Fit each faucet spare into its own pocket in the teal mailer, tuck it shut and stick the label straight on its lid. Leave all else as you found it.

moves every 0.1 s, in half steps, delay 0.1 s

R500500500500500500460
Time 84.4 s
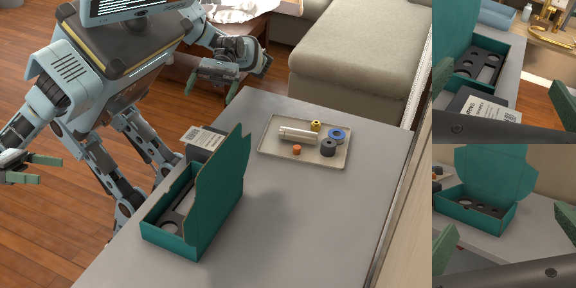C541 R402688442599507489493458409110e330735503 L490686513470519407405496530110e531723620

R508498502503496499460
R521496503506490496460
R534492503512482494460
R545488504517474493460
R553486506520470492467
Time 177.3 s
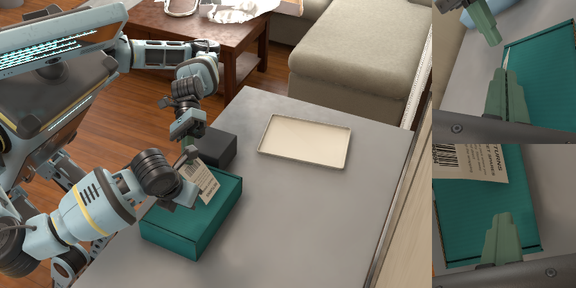C541 R483705432524587542590497456000e402682382 L480698453504538408442576529000e487694577

L499502479
hold
hold
hold
hold
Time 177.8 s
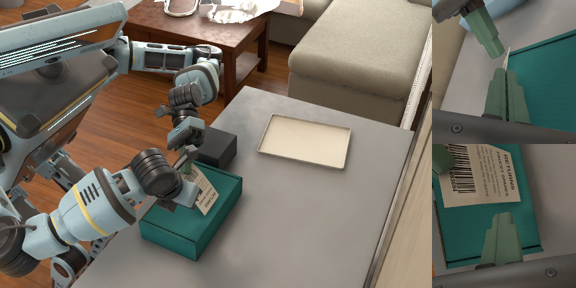C541 R483705432524587542590497456000e402682382 L479698449504538408442576529000e488695574

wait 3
R507502512 L500504509500502500500
R516506523 L498510517500504500500
R523512535 L497522516
R527516540 L491532509
R526522542 L485534508
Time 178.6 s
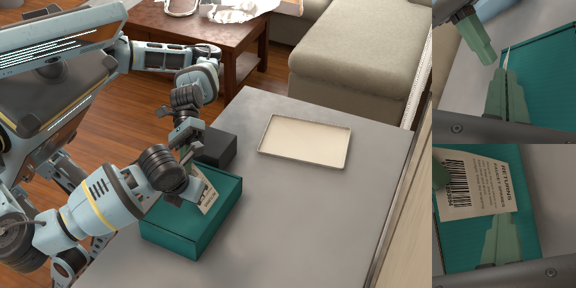C541 R487707439524587542590497456000e407682386 L479703452502538407443576530000e487697578

R526526539 L480534508503500504500
R519530534 L482536509506500512500
R514534527 L485536508509500518500
R509530518 L491532505509500518500
R505526513 L493526501506500514500
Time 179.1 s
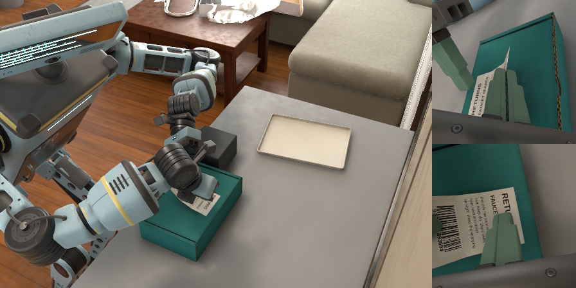C541 R492715447524587542590497456000e411686391 L475712454498543410435568534000e485701579

R502528505 L495514502503500508500
R499532502 Le502492501
R498520499
L498498499
R500508500
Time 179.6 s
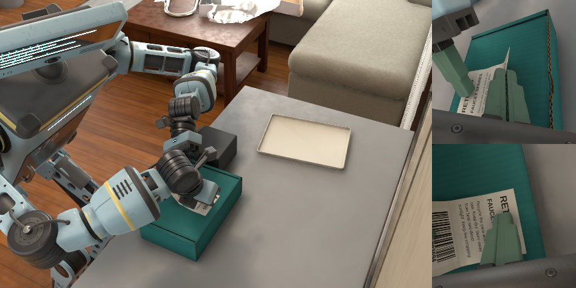C541 R492719448525587542590496456000e411688391 L474713454497544410433566534000e485700579

hold
hold
hold
L500498500502500501514
L498496504
L491488518
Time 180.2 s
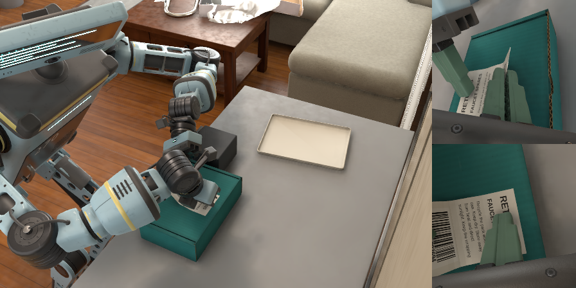C541 R492719448525587542590496456000e411688391 L474713454497545411432565535014e486700579

R500504500 L492482536500500500526
R495496502 L504472551502500501500
R486484506e496488494 L520464561505498504500
R467482517e485484481 L540458564510494507500
R450492525e481496480 L558456564514492509500
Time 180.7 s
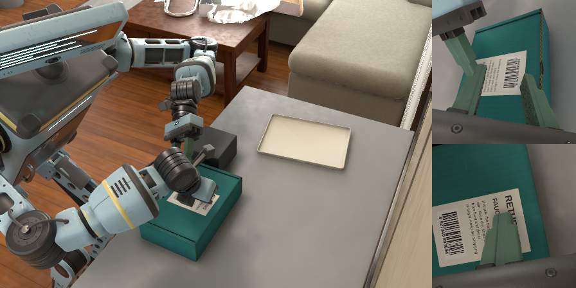C541 R489717450524587542590497456000e410687389 L477705468498548412430562536040e483692592

R463512517e483510485 L566456561514494509500
R486524506 L562460556512494508500
R499520502 L548472543510496507500
R499506502 L533480529506496505500
R496494505 L518490513504498502500
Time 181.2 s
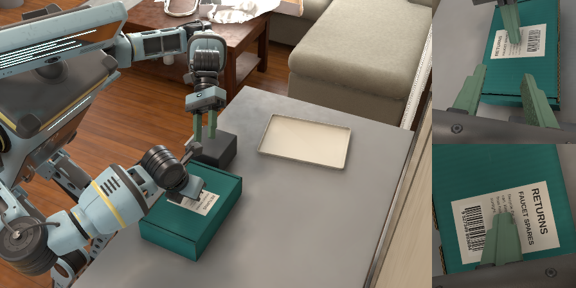C541 R484720452525587542589496455000e407688387 L491696481499556417424553537040e480685600

R487484509 L507498503
R467482517 L500500500
R451492523
R463510517
R485526508
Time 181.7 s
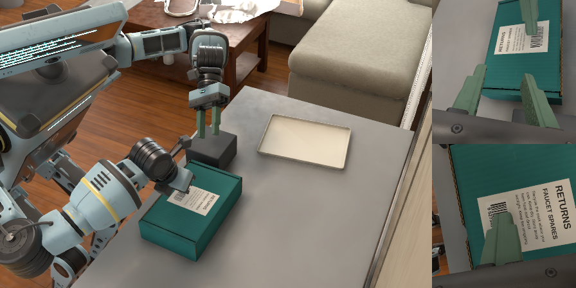C541 R476717456524587542590496456000e405688385 L492695481499557418424553538040e480685600

R497522501
hold
hold
R501486498
R501462498499500502540
R504430495500500500540
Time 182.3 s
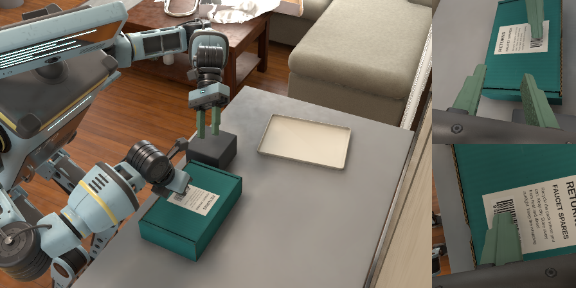C541 R475718456524587542590497456000e405687385 L492696481499557418424553538040e480685600

R505414489500500500540
R507406481500500500540
R510406474500500500540
R511410472500500500540
R510418474500500500540
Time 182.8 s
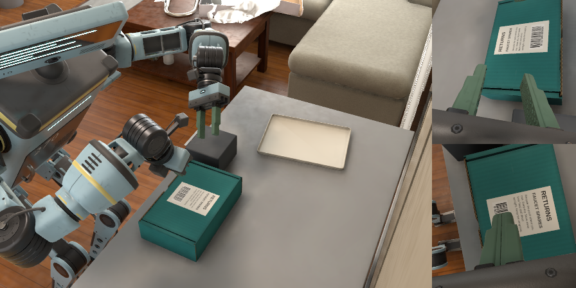C541 R477697452524587542589497455006e406678386 L492696481499557418424553538040e480685600

R509438482500500500530
R506458487
R503478493
hold
R500500500
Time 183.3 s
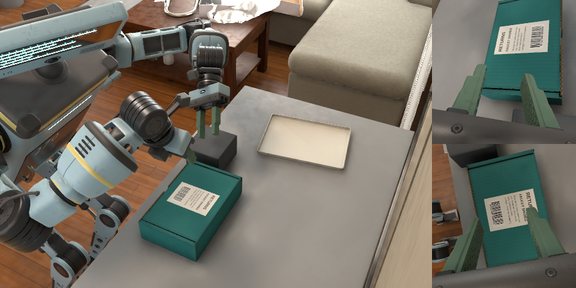C541 R479682447524587542590497456050e408669387 L492696481499557418424553538040e480685600

hold
hold
hold
hold
hold
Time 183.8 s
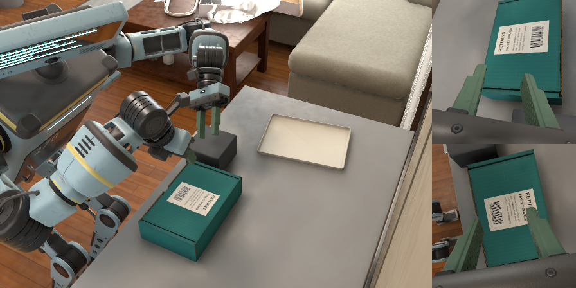C541 R479682448524587542589497455050e408670387 L492696481499557418424553538040e480685600

hold
hold
hold
hold
hold
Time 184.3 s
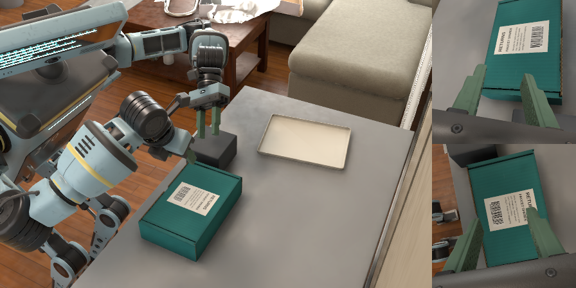C541 R479682448524587542589497455050e408670387 L492696481499557418424553538040e480685600

done
